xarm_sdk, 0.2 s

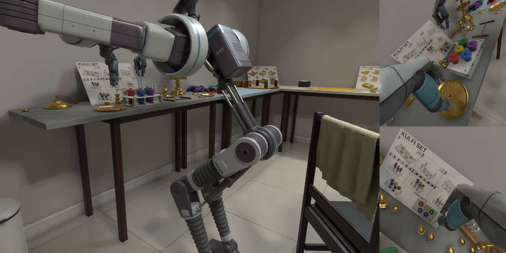R 774 -206 1011, 1 2 -100, 99 11 1, 0, tips 22 46 153, 24 74 154, 9 56 78. L 565 163 975, 0 0 -100, -80 60 0, 57, tips 21 -19 153, 34 -97 154, 9 -97 155. Base. Camera -550 932 1047, 60 -77 -24, -79 -61 0
right.set_servo_cartesian([774.1, -205.8, 1010.7, 179.4, -0.9, 96.4])
right.set_gripper_position(0)
right.move_thumb(21.6, 45.6, 152.7)
right.move_index(24.1, 74.5, 154.3)
right.move_middle(9.0, 56.2, 78.5)
left.set_servo_cartesian([565.4, 163.1, 975.5, 179.9, 0.0, -126.6])
left.set_gripper_position(407)
left.move_thumb(21.0, -19.4, 153.0)
left.move_index(33.5, -97.1, 154.4)
left.move_middle(8.5, -96.5, 154.5)
base.move(0.0, 0.0, 0.0)

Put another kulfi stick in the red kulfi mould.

right.set_servo_cartesian([737.2, -160.4, 1016.7, 179.9, -1.4, 97.4])
right.move_thumb(22.7, 54.5, 149.6)
right.move_index(25.5, 64.7, 151.4)
right.move_middle(9.0, 56.4, 78.6)
left.set_servo_cartesian([565.2, 162.9, 975.7, 179.9, 0.0, -126.6])
left.move_thumb(20.9, -19.5, 153.0)
left.move_index(33.3, -97.7, 154.3)
base.move(0.0, 0.1, 0.0)
